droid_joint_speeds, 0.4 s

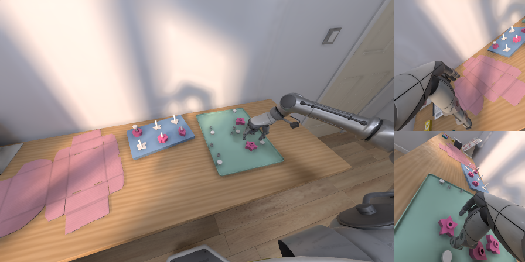R joints 24 79 -29 106 106 -60 -49, 538 -419 58, 0 0 -100, 35 94 0, 40, tips 12 12 134, 16 90 136, 7 47 80, -11 43 71. L joints -31 79 62 139 89 -86 33, 380 499 325, 0 0 -100, -100 0 0, 104, tips 9 10 133, 25 -112 135, 7 -113 135, -11 -113 131. Torso joints 653. Base. Head -15 44. Camera 132 -21 595, 69 -18 -70, -26 -97 0

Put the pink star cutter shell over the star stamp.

[0.00, -0.01, -0.01, 0.00, -0.01, 0.00, 0.00, 0.62, 0.000, 0.000, 0.000, 0.000, 0.000, 0.000, 0.000, 0.000, 0.000, 0.000, 0.000, 0.000, 0.00, 0.00, 0.00, 0.00, 0.00, 0.00, 0.00, 0.00, 0.000, 0.000, 0.000, 0.000, 0.000, 0.000, 0.000, 0.000, 0.000, 0.000, 0.000, 0.000, 0.000, 0.000, 0.000, 0.000, 0.00, 0.00]
